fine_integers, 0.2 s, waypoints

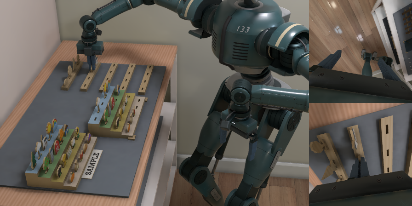R 324 -630 46, 0 0 -100, -67 75 0, 4. L 369 282 130, 0 0 -100, 0 -100 0, 110. Base. Camera 1393 1149 1129, -53 -66 -53, -77 64 -2
32405,-62991,4640,11173,-29328,-11,372,36883,28235,13017,31414,12,0,11000,0,0,0

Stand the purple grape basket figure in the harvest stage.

32382,-62945,5290,11176,-29339,9,0,36885,28235,13018,31413,18,5,11000,2,1,-1
